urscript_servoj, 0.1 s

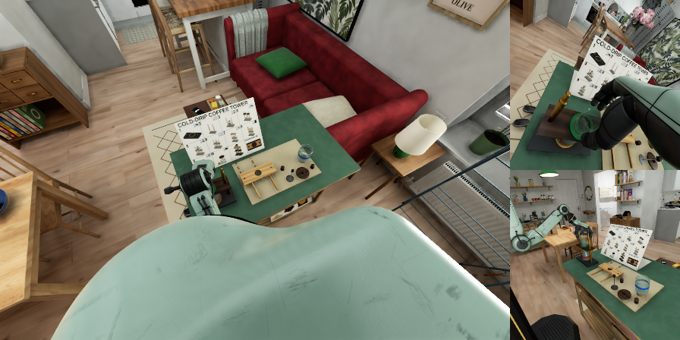R joints 10 -4 126 -11 -87 18, 509 -96 214, 0 1 -100, 86 -50 -1, 64, tips 20 14 149, 31 97 150, 9 98 150, -13 48 80. Torso joints 839. Camera 83 -40 953, 40 -30 -86, -60 -80 0
servoj([0.1728, -0.0727, 2.2036, -0.1994, -1.5217, 0.3065])
rq_move(112)
set_thumb([0.020, 0.014, 0.149])
set_index([0.031, 0.097, 0.150])
set_middle([0.009, 0.098, 0.150])
set_ring([-0.013, 0.048, 0.080])
set_torso([0.839])

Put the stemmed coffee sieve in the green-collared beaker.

servoj([0.1729, -0.0469, 2.2429, -0.1990, -1.5869, 0.2934])
rq_move(111)
set_index([0.031, 0.098, 0.150])
set_middle([0.008, 0.097, 0.150])
